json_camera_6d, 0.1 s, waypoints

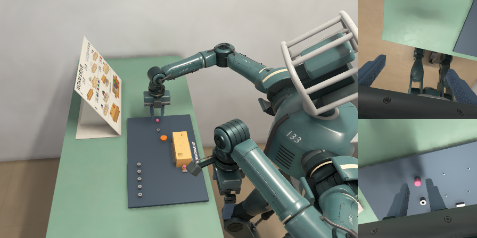R -95 -16 1513, -3 75 66, 99 -6 11, 31. L 109 192 876, -2 75 66, -11 -66 74, 110. Base. Camera 1047, 2 -75 -66
{"right": {"position": [-0.095, -0.016, 1.513], "rotation": [-0.118, -0.657, 0.744, 0.993, -0.058, 0.106], "gripper": 0.031}, "left": {"position": [0.109, 0.192, 0.876], "rotation": [-0.993, 0.059, -0.100, -0.114, -0.659, 0.743], "gripper": 0.110}, "base": [0.000, 0.000, 0.000]}

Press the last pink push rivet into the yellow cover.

{"right": {"position": [-0.095, -0.014, 1.515], "rotation": [-0.123, -0.663, 0.739, 0.992, -0.063, 0.109], "gripper": 0.031}, "left": {"position": [0.108, 0.192, 0.875], "rotation": [-0.993, 0.059, -0.100, -0.114, -0.659, 0.744], "gripper": 0.110}, "base": [0.000, 0.000, 0.000]}
